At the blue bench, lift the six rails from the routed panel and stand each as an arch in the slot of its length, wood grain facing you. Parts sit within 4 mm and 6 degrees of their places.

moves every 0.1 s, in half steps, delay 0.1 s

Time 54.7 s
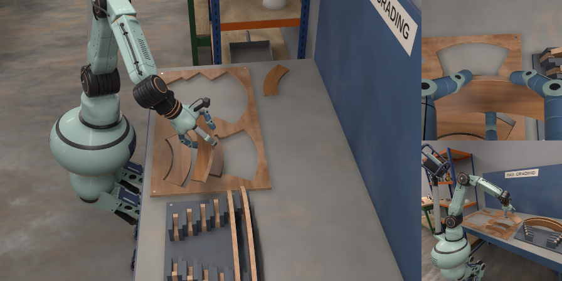C540 R489737527563577514468542415067t500462646i531519645m457523647e419652592

R505492392499502466500
R504492394498502464500
R504496394498504462500
R502498394498504462500
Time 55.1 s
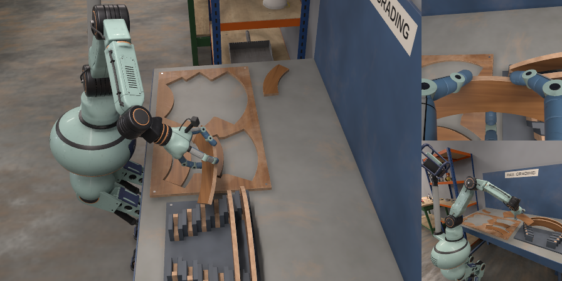C540 R490735500583554513481550415067t500462646i531519645m457523647e419662572

R502500400496504462500
R501502405496504462500
R501504407496504460500
R502506409496506460500
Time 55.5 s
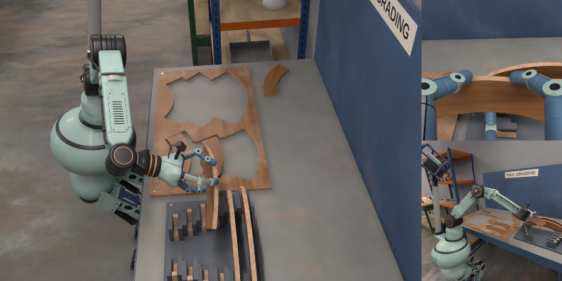C540 R491735479595529510493551414067t500462646i531519645m457523647e417678553

R502510413496506462500
R503514418494506464500
R506520422495506466500
R506526436496506474500
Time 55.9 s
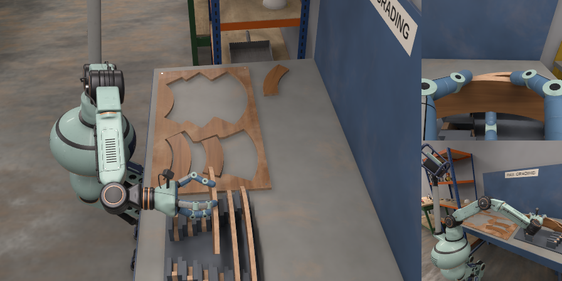C540 R492738462600507506502549413067t500462646i531519645m457523647e415699538

R507530456
R508522476
R505510491
R502502500t499506499i491502499m521489495
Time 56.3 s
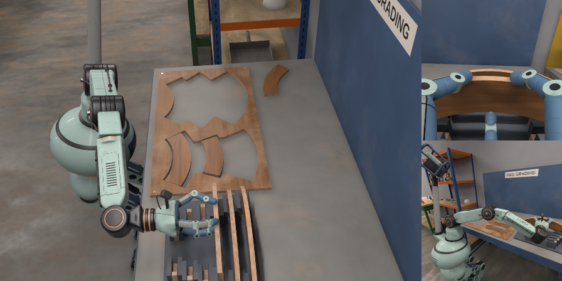C540 R492742456600502504503548412067t500462646i531519645m456523647e414711534

hold
hold
hold
R500500500500500498500
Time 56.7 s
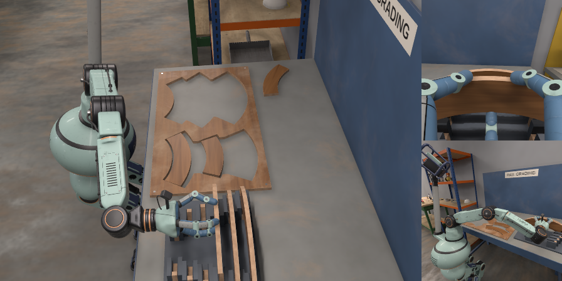C540 R493742456600501504503548412067t500462646i531520646m457524646e415710534

R500504500
R502510500
R502510500
R502510500
